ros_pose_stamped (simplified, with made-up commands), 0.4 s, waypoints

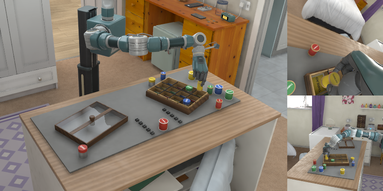R 699 -100 1060, 0 0 -100, 54 -84 0, 16, tips 15 26 124, 15 68 125, 6 45 62, -10 43 56, -22 42 51. Base. Camera 1087 -1645 1913, -36 78 -52, 90 44 4
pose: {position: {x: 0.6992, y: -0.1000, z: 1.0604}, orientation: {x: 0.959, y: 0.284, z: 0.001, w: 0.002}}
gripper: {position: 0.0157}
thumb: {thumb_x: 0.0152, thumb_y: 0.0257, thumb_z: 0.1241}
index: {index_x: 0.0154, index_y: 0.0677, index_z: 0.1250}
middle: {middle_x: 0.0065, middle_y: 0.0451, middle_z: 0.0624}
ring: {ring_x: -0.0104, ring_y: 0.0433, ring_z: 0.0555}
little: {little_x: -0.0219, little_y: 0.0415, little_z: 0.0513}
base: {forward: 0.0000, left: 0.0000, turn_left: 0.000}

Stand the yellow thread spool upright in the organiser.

pose: {position: {x: 0.6995, y: -0.0999, z: 1.0495}, orientation: {x: 0.959, y: 0.284, z: 0.000, w: 0.002}}
gripper: {position: 0.0007}
thumb: {thumb_x: 0.0162, thumb_y: 0.0395, thumb_z: 0.1203}
index: {index_x: 0.0173, index_y: 0.0539, index_z: 0.1212}
middle: {middle_x: 0.0065, middle_y: 0.0451, middle_z: 0.0623}
ring: {ring_x: -0.0102, ring_y: 0.0428, ring_z: 0.0556}
little: {little_x: -0.0214, little_y: 0.0415, little_z: 0.0513}
base: {forward: 0.0001, left: 0.0000, turn_left: 0.000}
